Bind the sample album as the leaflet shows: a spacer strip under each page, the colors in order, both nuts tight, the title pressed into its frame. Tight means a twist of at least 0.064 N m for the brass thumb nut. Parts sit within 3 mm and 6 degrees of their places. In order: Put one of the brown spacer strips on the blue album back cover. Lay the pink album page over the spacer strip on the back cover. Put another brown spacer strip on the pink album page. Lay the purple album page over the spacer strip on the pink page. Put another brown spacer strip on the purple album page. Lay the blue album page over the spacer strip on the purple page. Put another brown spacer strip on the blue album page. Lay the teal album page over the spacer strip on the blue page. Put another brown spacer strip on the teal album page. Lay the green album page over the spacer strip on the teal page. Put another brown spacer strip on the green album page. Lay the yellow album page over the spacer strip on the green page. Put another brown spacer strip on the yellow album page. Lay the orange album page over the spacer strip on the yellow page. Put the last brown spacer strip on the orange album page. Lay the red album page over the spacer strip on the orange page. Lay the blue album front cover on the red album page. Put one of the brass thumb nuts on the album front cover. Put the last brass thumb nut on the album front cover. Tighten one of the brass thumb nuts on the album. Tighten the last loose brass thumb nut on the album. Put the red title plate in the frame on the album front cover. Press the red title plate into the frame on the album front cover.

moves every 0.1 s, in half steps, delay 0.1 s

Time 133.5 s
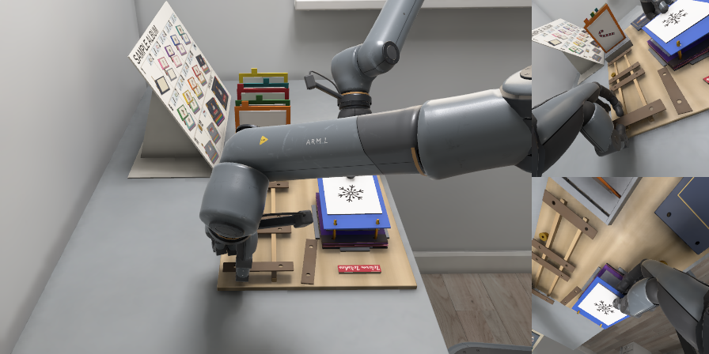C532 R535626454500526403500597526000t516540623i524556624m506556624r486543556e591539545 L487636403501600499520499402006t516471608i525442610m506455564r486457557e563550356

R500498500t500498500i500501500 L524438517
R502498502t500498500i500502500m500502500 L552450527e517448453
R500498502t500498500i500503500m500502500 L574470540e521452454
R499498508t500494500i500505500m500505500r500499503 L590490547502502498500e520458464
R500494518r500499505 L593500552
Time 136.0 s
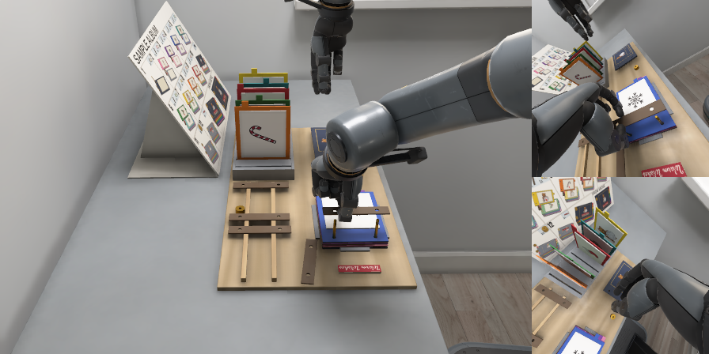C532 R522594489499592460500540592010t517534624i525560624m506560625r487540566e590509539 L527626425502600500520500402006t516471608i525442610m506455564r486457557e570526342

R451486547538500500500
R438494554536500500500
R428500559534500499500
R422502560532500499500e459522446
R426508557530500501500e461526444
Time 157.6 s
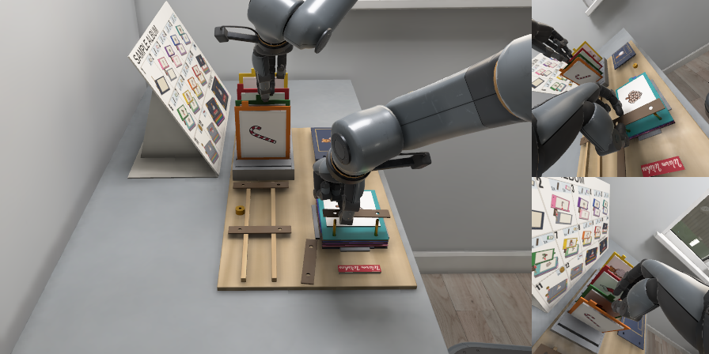C532 R495598490499600507500493600009t517534623i525560625m506559624r487540567e570519504 L527627423498600500519500402006t517470608i525440609m506455563r486457556e571526341

R500510498 L501504494
R500510498 L502504500500500502500
R500510500 L500506502
R500510502 L498504500
R500510502 L498502498
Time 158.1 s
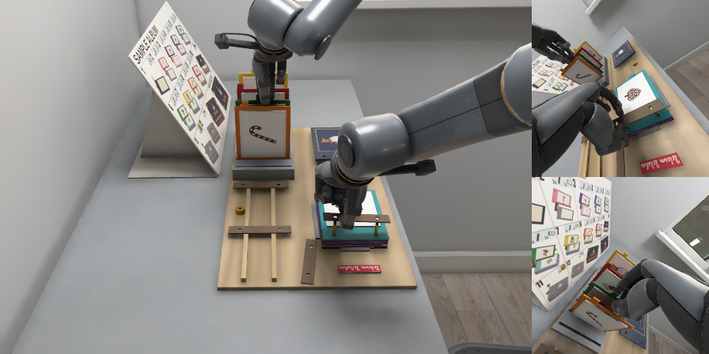C532 R495601490499600507499493600009t517534623i525560625m506559624r487540567e569520503 L527628423495600500519501402006t517470608i525440609m506455563r486457556e571526340

R500510502 L500500496
R502508502502500500500 L500500496
R502508504 L502502498
R500508504502500500500 L504502500
R500506504502500500500 L504502502
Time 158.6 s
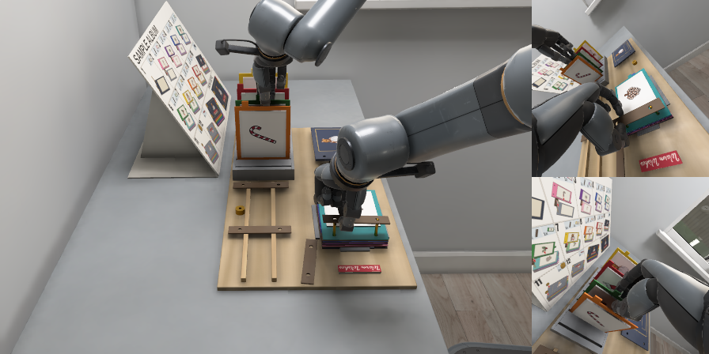C532 R495603490499600508499492600009t517534623i525560625m506559624r487540567e569522503 L527629422495600500520501402006t518470608i525440609m506455563r486457556e572526339

R500506502502500500500 L502502504e495494508
R500506502502500500500i500499500m500499500 L500502504e495494508
Rt500504500i500495500m500495500 L498500502e498498504
R502502500 L496502500e500500500
Ri500495500m500495500 L496502498e500500500
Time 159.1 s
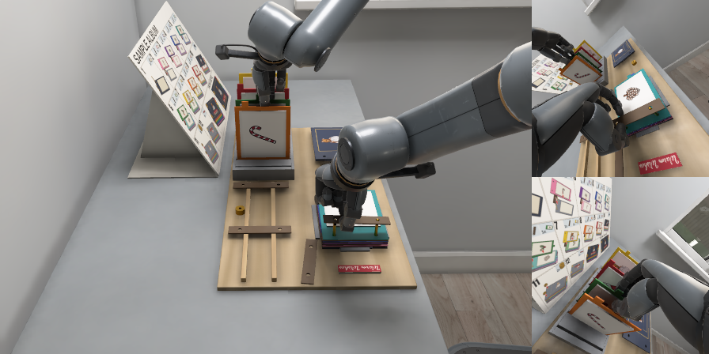C532 R495605491499600509500491600007t517535623i525559625m506558625r487540567e569523503 L528629423495600500520501402006t517470608i525440609m506455563r486457556e571525341

R500500500t500499500i500495500m500499500 L500502496e500500500
Rt501505499i500498499m500498499r500500499 Le502500496
Rt501512496i500495498m500495497r500500497 L504502498
Rt502519493i500493497m500492496
Ri499493497r500500497 L502502500
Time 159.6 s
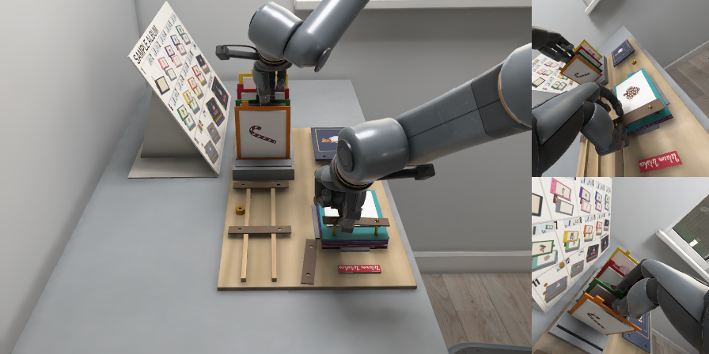C532 R495605491499600509500491600001t517537623i524555625m506555624r487540566e569523503 L527630422495600500519501402006t517470608i525440609m506455563r486457556e571526340

Ri499491497m500491496r500500497 L500504502500500498500
Ri499491496r500500497 L498506502501500494500
Rr500500497 L496508500499500492500
Rr500500497 L498508500499500490500e493504509
L500504502
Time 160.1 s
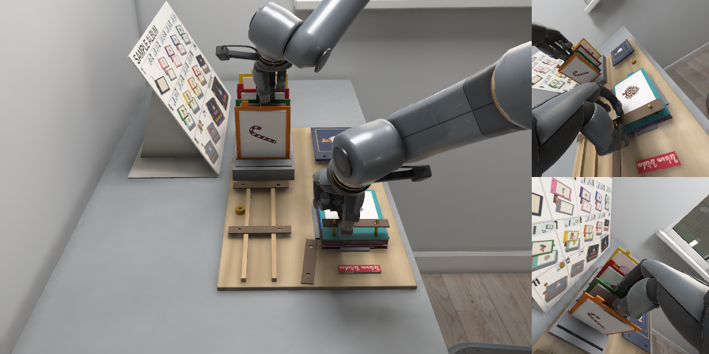C532 R495605491499600509499491600000t517538623i524554624m506554624r487540561e569523503 L527631422499600500520500402006t517470608i525440609m506455563r486457556e570527341

Rm500492496r500501497
hold
hold
Rr500501499
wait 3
R500474500 Lt501492497i499508496
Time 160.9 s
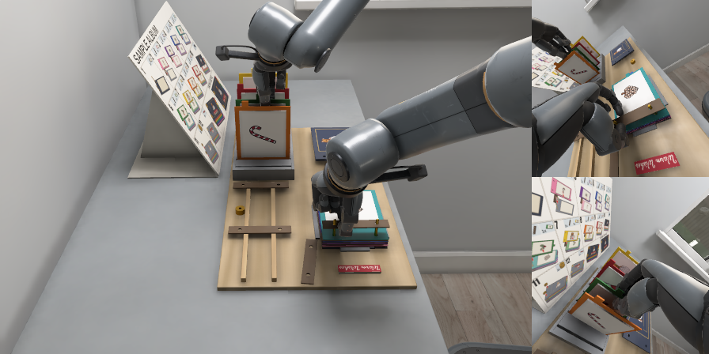C532 R495605491499600509499491600000t517538623i524554624m506554624r487542557e569523503 L527632422502600500520500402006t517470608i525440609m506455563r486457556e569527342

R504452498e506464505 Lt501498499i500503499
R520446500 Lt500501500i500499500
R542456500 Lt500502500i500498500
R570474501 L502496500t500503500i500497500
R597490500 L500490500t500504500i501495500m500501503r500501502
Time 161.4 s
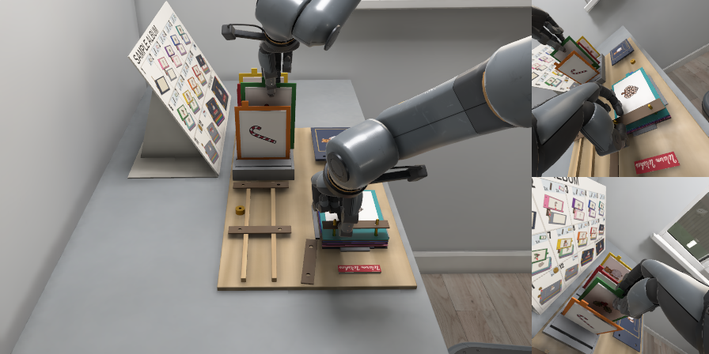C532 R500595491498600509499491600000t517539623i524554624m506554624r487542557e571514507 L527632422502600500520500402007t518471608i525440609m506455563r486457556e569527343

R609500499496500498500e533456554 L500484500t500502500m500502507r500502506
R601504494490500497500e535462550 L498480500m500502507r500503507
R571508489478500498500 L482478502m500501507r500502506
R538512484468502499500 L461480508m500500505r500500505
R516516481462502498500 L430494515m500499504
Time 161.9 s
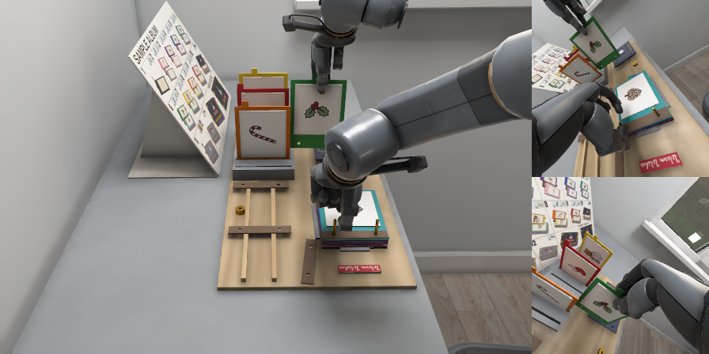C532 R524595490498600501499499600000t517539623i524554624m506554624r487542557e580504521 L526627422501600500520500402011t517474608i526435609m506457570r487460563e570526342

R510518481460500498500 L406508519
R508516481462500498500 L398514520r500500501e468556555
R508514481462500498500 L396512520m500500501e467554567
R510516481462500500500 L396512520t500499500e470556579
R510516483462500500500 L404516518e475556588
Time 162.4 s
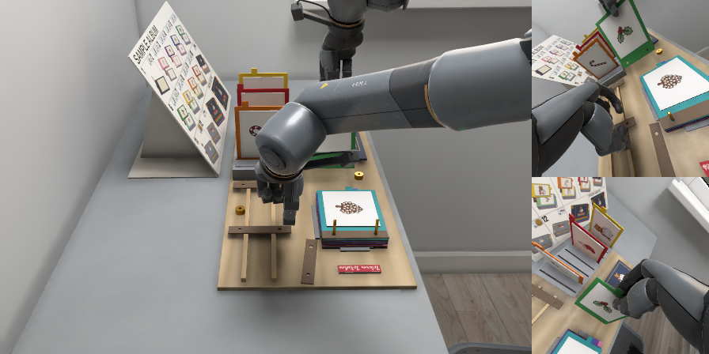C532 R528599483500594467500533594000t517539623i524554624m506554624r487542557e586507533 L502629427502600500519500402012t517474608i526435609m506456574r487460566e563538354

R510514483462500500500 L435532512e484550577
R510516481462500500500 L467546505
R510516479462500500500 L486532501
R510516479462500500500
R510516481462500500500
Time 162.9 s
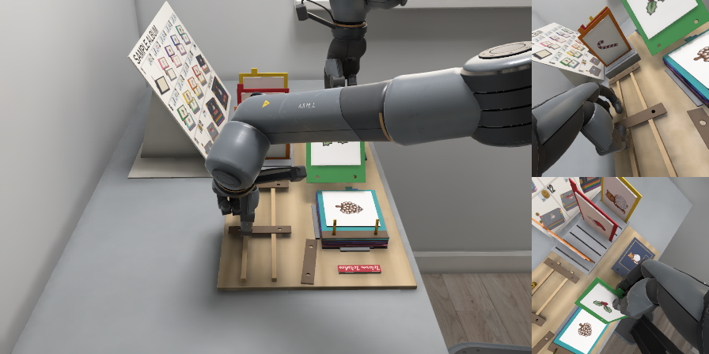C532 R530603477500577436500564577000t517539623i524554624m506554624r487542557e593513543 L487637430502600500519500402011t518473608i526435609m506456575r487460567e559551371

R510518481462500500500
R510520481462500500500
R508518479462500500500e514526518
R510520477462500500500
R511522475464500500500
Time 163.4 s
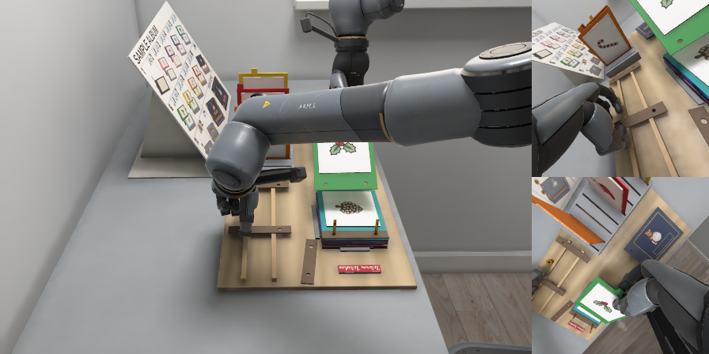C532 R533607470501549413500587549000t517539623i524554624m506554624r487542557e597520549 L487637430501600500519500402011t518473608i526435609m506456575r487460567e559551371

R509528471472500499500
R505532466480500500500
R502532462488500501500
R502530464 L500500498
R502518478
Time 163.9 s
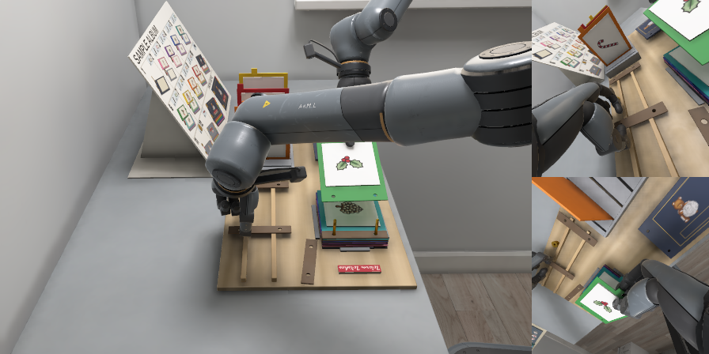C532 R535614461501528404500596528000t517539623i524554624m506554624r487542557e596530550 L487637430501600500519500402011t518473608i526435609m506456575r487460567e559551371

R501506492
hold
hold
hold
hold
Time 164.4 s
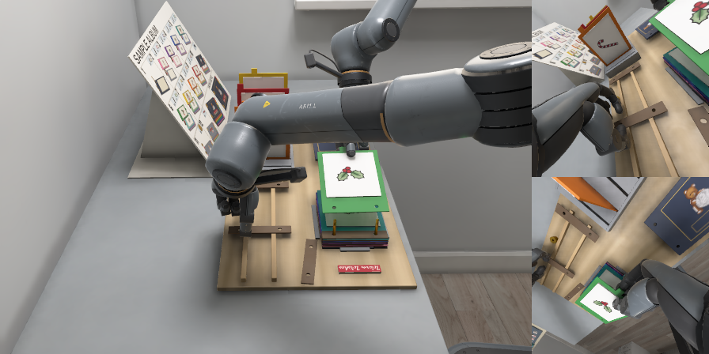C532 R535616458501527404500596527000t517539623i524554624m506554624r487542557e594532548 L487637429501600500519500402011t518473608i526435609m506456575r487460567e559551371

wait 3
R500500498 L500502500
R499502494 L500506500
R499504490 L500508500
R501504490500498502500 L500510500
R501502490502498504500
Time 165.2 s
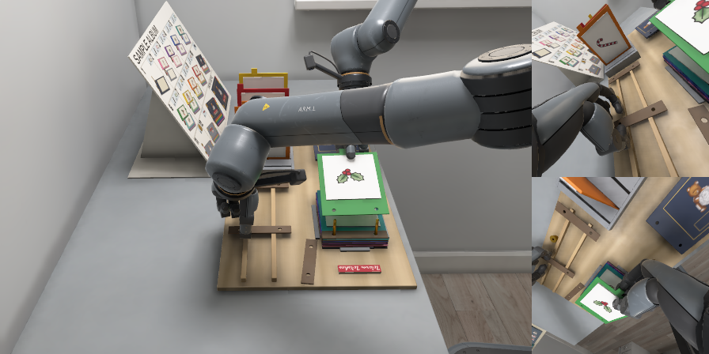C532 R535617457501527404500596527000t517539623i524554624m506554624r487542557e593532548 L487638430501600500519500402011t518473608i526435609m506456575r487460567e559551371

R501502490 L502504500
R499502488500500502500
R499504490500498502500
R501504492
R500504496
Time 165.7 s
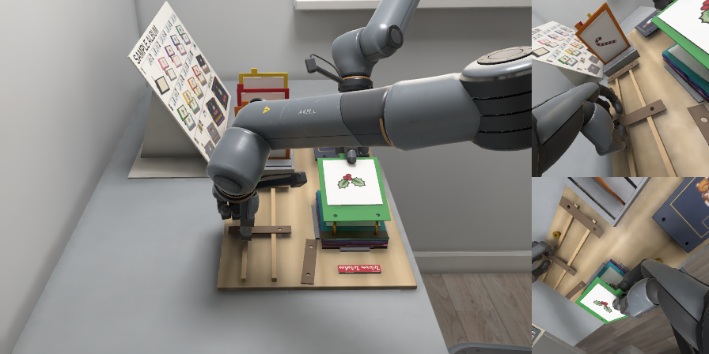C532 R535618454502528404497596528000t517539623i524554624m506554624r487542557e592532546 L487639430501600500519500402011t518473608i526435609m506456575r487460567e559552372

R500504500
R500504500
R502504500
R504504502
hold
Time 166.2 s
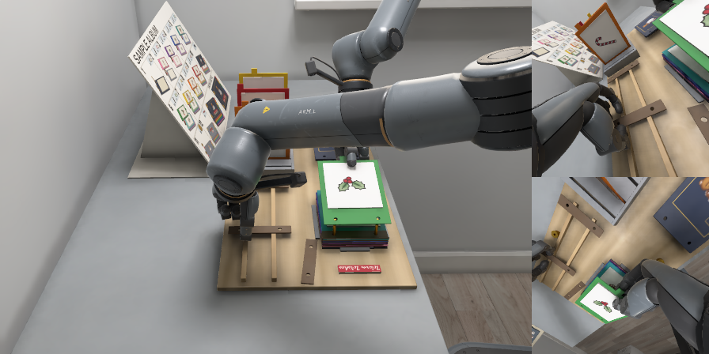C532 R535619454502528404497596528000t517539623i524554624m506554624r487542557e591533546 L487639430501600500519500402011t518473608i526435609m506456575r487460567e559552372

R502502498
R500502498
R498502500
hold
R500502502
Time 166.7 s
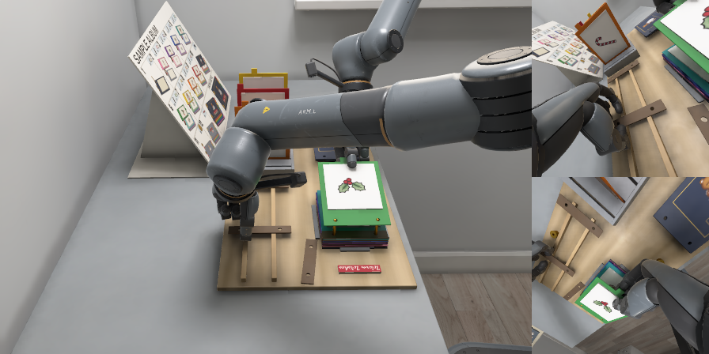C532 R535620454502528404497596528000t517539623i524554624m506554624r487542557e591534546 L487639430501600500519500402011t518473608i526435609m506456575r487460567e559552372

R500504502
R502504500e494494495
R502504498e496494496
R498504498 L500504500
L500506498
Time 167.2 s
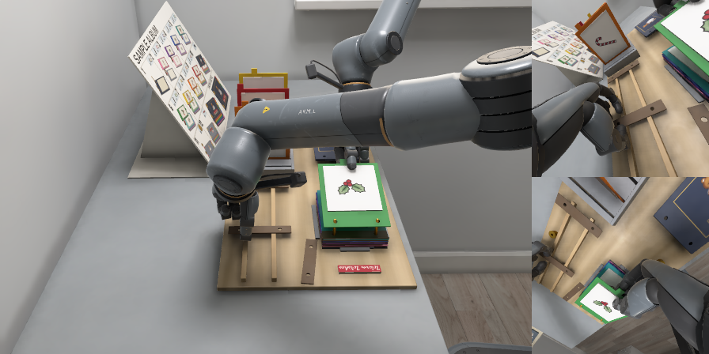C532 R535621454502528404497596528000t517539623i524554624m506554624r487542557e591533545 L487639430501600500519500402011t518473608i526435609m506456575r487460567e559552372

L500504500
L500502500
L500502500
L500502500
L502502500
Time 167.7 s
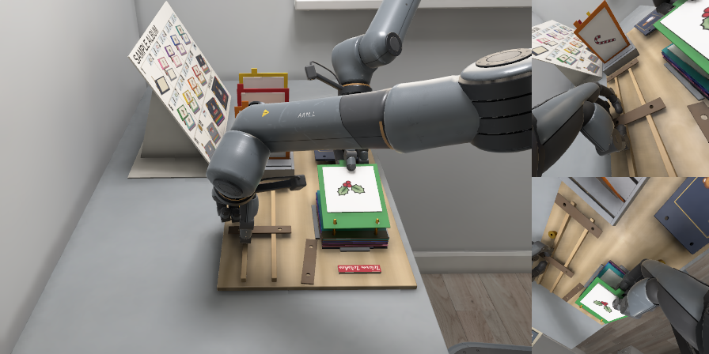C532 R535621454502528404497596528000t517539623i524554624m506554624r487542557e590534545 L487640429501600500519500402011t518473608i526435609m506456575r487460567e560553372

L502502500
L500504500
Lt500501500
L500500500
hold
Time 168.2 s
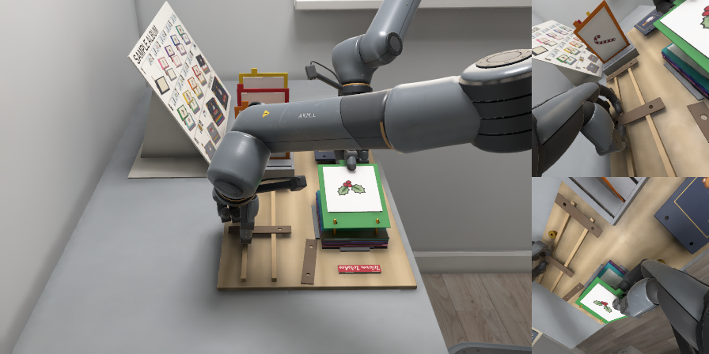C532 R535621454502528404497596528000t517539623i524554624m506554624r487542557e590533545 L487641429501600500519500402011t518473608i526435609m506456575r487460567e560553373

hold
hold
Li500499500
hold
hold
hold
hold
Lt499500500
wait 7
Lt501499500
Lt501495500i500505500
hold
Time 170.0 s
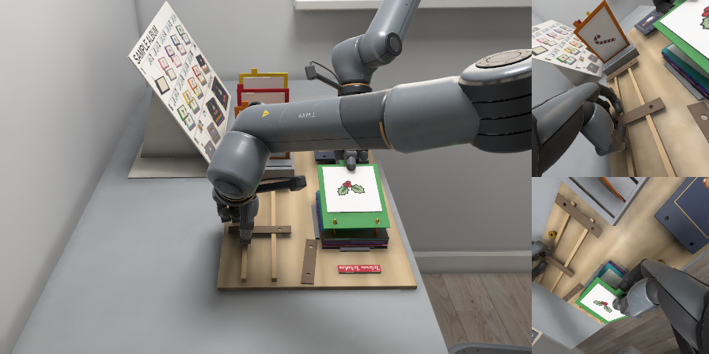C532 R535621454502528404497596528000t517539623i524554624m506554624r487542557e590533545 L487641429501600500519500402011t517473608i526434609m506456575r487460567e560553373

L500502500t500496500
Li500505500
Lt500503500i500501500
Lt500501499i500503499m500500498r500500499
Lt500498498i500503498m500500497r500500497
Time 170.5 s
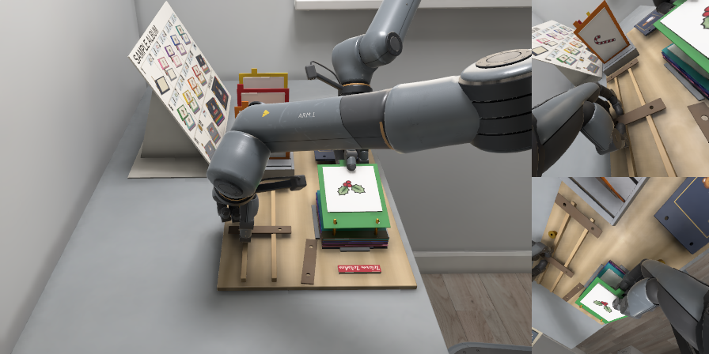C532 R535621454502528404497596528000t517539623i524554624m506554624r487542557e590533545 L487640430501600500519500402006t518470608i525439609m506456575r487460567e560553373

Lt500496499i500504498
Lm500500497r500500497
Lm500500497r500500497
Lm500500497r500500497
Rt503517494r500501499 Lm500500497r500500497
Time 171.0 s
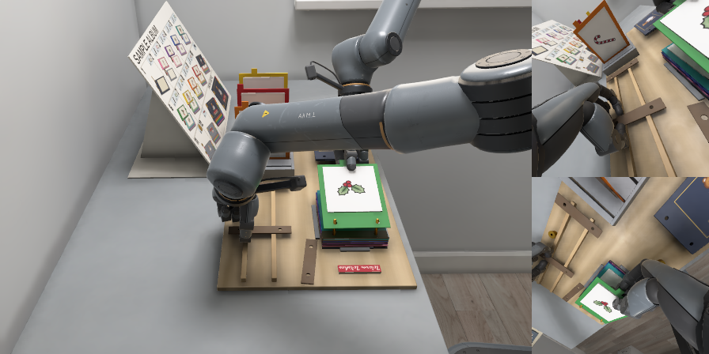C532 R535621454502528404497596528000t517539623i524554624m506554624r487542557e590534545 L487641430501600500519500402006t517470607i525440609m506456570r487460562e560553373

hold
R500502500 L500500500t501494498i500507497m500500497r500499498
R500510500 L500496500t501490496i499510495m500500497r500499498
R500516500 L500490500m500500497r500499498
R500516500 L500484500t501489496i499511495r500499498
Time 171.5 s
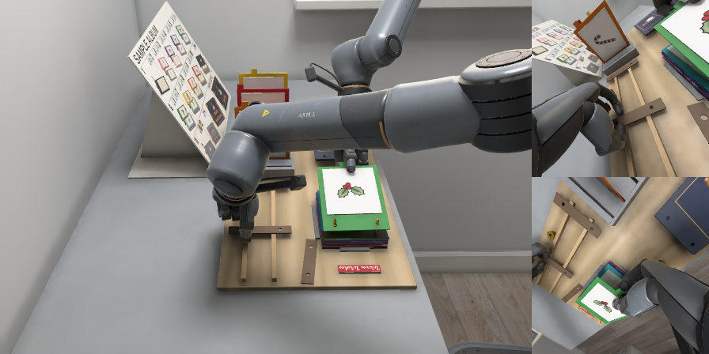C532 R535623454502528404497596528000t517539623i524555624m506554624r486543556e590534545 L487640429501600500520500402006t517470608i525440609m506456566r487459559e560553373

R500512500t501509497i500495498m500496498 L500472500m500499498
R502506502t500501500i500499500m500499500 L500456500r500499499
R502500504t500499500i500501500m500501500 L508444499r500499499
Rt500499500i500501500m500502500 L524438496
R500498504t500498499i500502499m500502499 L549446493e508442439
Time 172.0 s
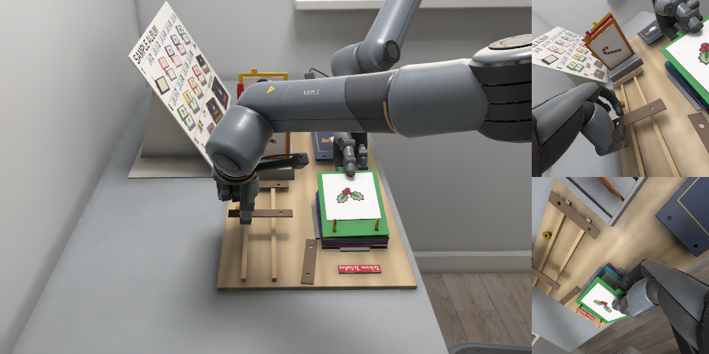C532 R535625454502528404497596528003t517537624i524556625m506555625r486543556e590536545 L488630429501600500520500402006t517470608i525441609m506455564r486457557e559547367

R500498504t500498500i500503500m500503500 L573470491t502488494e517442433
R501496510t500494500i501506500m500506500r500499503 L594492489
R502494520t500496500r500499505 L600500490
R501490528t500497500r500499505 L598500490
R501490530t500499500i500501500r500499505 L598500490e526458458
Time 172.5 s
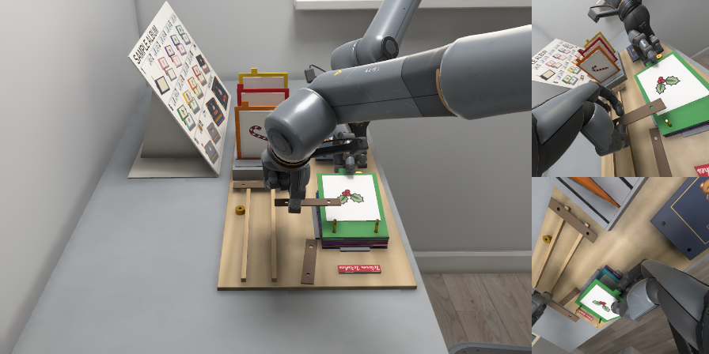C532 R535624457502528404497596528013t517532623i525562625m506562625r487542560e592535546 L509624427501600500520500402006t517470608i525440610m506455564r486457556e565533349

R499480526t500501500i500499500m500499500r500498506 L587504491e521464470
R500460518t501506499i500496499m500497499r500499504 L563514494e512480485
R496440520506500501500t501513497i499493498m500494498r500499500 L539518496e505492494
R491434533520500500500t502517494i499492497m500492496r500500497 L516512498500502498500e500500500
R486440543530500499500t501514495i499493498m500493497
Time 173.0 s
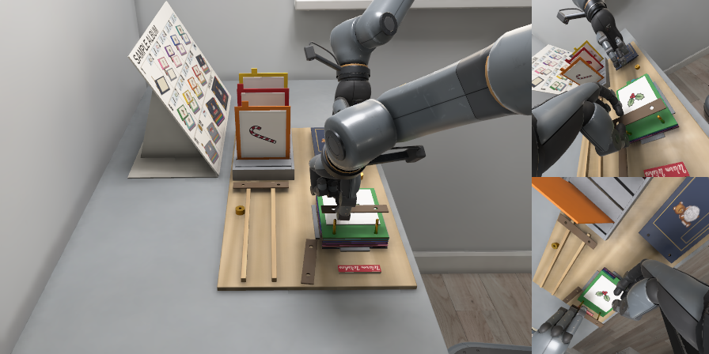C532 R534613464501532405497595531002t518539622i525558623m506558623r487540565e596530550 L527626425502600500520500402006t517470608i525440610m506455564r486457556e569525342

R485456545534500499500t499492503i500504502m500503502r500500503
R485468545536500498500t499492503i500504501m500504502r500500502
R483472545536500498500t499490504i500503502m500505503r500500504
R483472545538500500500
R484472543538500500500
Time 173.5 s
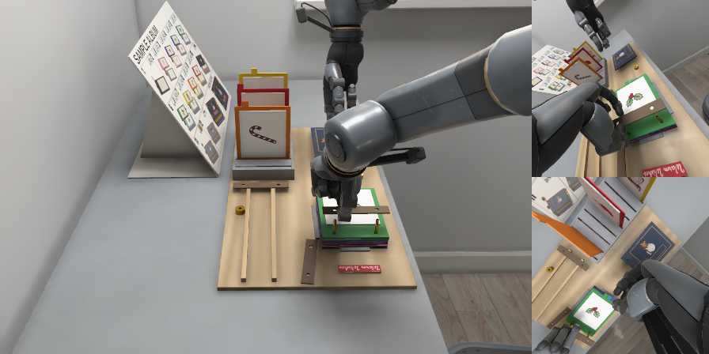C532 R530604477501560420497580560007t517536623i525560625m506559624r487540566e598517549 L527626425502600500519500402006t517470608i525440610m506455564r486457556e569526342

R484472543538502500500e490468481 L502498500
R484472543538502500500e488468479
R484472543538500500500 L500500500
R481474544538500500500
R479476548538500500500
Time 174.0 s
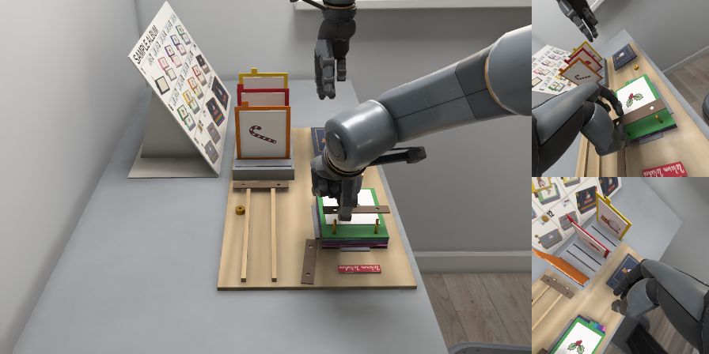C532 R525597490500584446497554584009t517534624i525560625m506559625r487540567e596510545 L527626425502600500519500402006t517470608i525440610m506455564r486457556e569526342

R475478550538500498500
R464482555538502498500
R454486560538502500500
R445490567536500502500e468498463
R435496572532500501500
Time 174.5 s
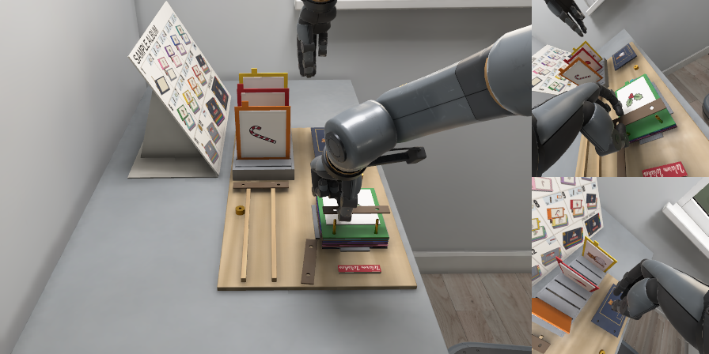C532 R516592506500598478499522598009t517534624i525560625m506559625r487540567e590507538 L527626425502600500519500402006t517470608i525440610m506455564r486457556e569526342

R428502573530500499500
R426506573530500499500
R435512564526500501500
R455526546518500502500
R475528526512500503500
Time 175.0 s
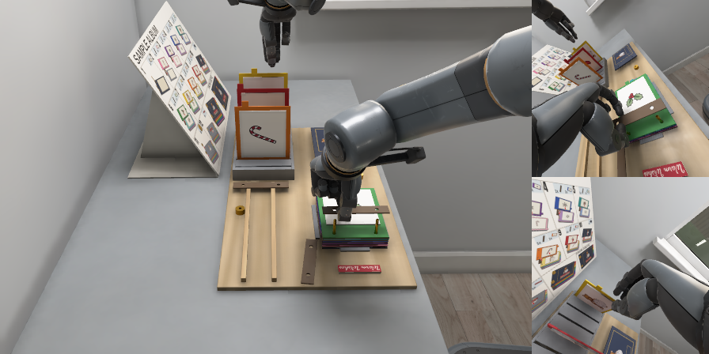C532 R497593525501600503499497600009t517534624i525560625m506559625r487540567e580513527 L527626425502600500519500402006t517470608i525440610m506455564r486457556e570526342

R491518511
R498506502
hold
hold
hold
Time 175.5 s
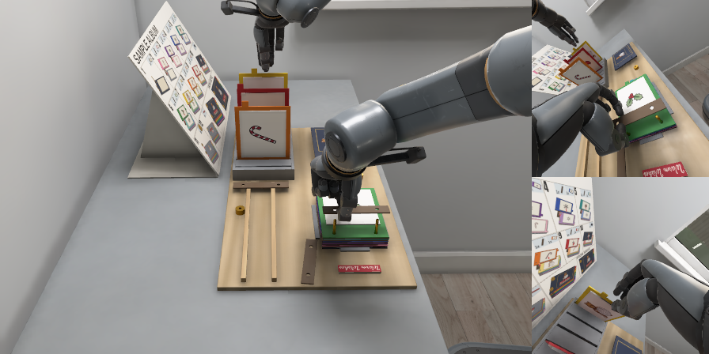C532 R495596528500600507499493600009t517534624i525560625m506559625r487540567e577517525 L527626425502600500519500402006t517470608i525440610m506455564r486457556e570526342

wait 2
L500500498
R500506500 L501502494500500504500
R500510500 L501502490501498506500
R502510498 L501502490501498506500
R502508500 L501504492499500506500
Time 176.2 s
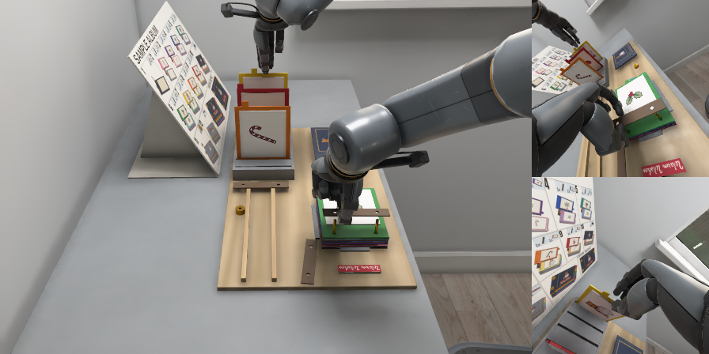C532 R495598528499600507499493600009t517534624i525560625m506559625r487540567e577517525 L527627424499600500520501402006t517470608i525440610m506455564r486457556e570525342

R502510500e495500493 L501504492499500506500
R500510500 L501502494499500506500
R500508500 L500504498
R500510500 L500504502
R500510500 L498504500
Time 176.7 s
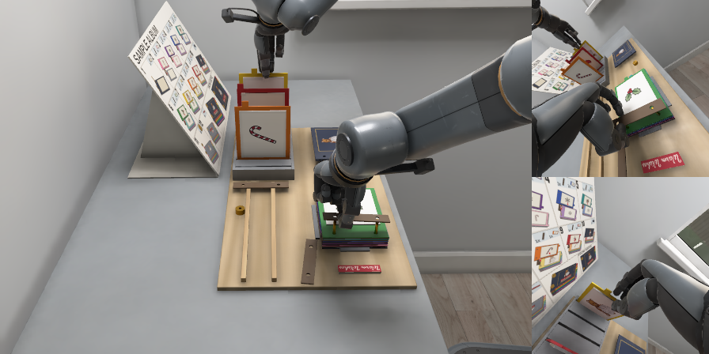C532 R495600527499600507499493600009t517534624i525560625m506559625r487540567e577518524 L527628422495600500520501402006t517470608i525440610m506455564r486457556e571524341

R500510502 L498502498
R500510502 L498502496
R500510500 L500502496
R500508500 L502502498
R500506500 L504500500
